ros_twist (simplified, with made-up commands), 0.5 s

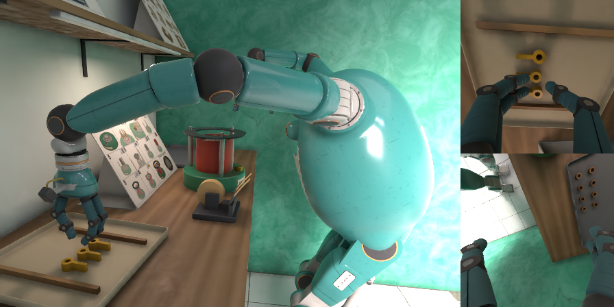R 400 -294 257, -1 0 -100, 100 -7 -1, 126, tips 0 -86 139, 12 85 140, -12 84 140. L 514 576 62, 0 -1 -100, 99 13 0, 24, tips 0 21 145, 12 -20 146, -12 -20 146. Base. Camera 32 993 386, 33 -91 -24, -94 -35 4

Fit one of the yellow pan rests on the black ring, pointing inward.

right_twist: {linear: {x: 0.000, y: 0.000, z: 0.000}, angular: {x: 0.00, y: 0.00, z: 0.00}}
right_gripper: {position: 0.126}
right_thumb: {thumb_x: 0.000, thumb_y: 0.000, thumb_z: 0.000}
right_index: {index_x: 0.000, index_y: 0.000, index_z: 0.000}
right_middle: {middle_x: 0.000, middle_y: 0.000, middle_z: 0.000}
left_twist: {linear: {x: 0.000, y: -0.003, z: -0.072}, angular: {x: 0.01, y: 0.01, z: 0.02}}
left_gripper: {position: 0.024}
left_thumb: {thumb_x: 0.000, thumb_y: 0.000, thumb_z: 0.000}
left_index: {index_x: 0.000, index_y: 0.000, index_z: 0.000}
left_middle: {middle_x: 0.000, middle_y: 0.000, middle_z: 0.000}
cmd_vel: {linear: {x: 0.000, y: 0.000}, angular: {z: 0.000}}
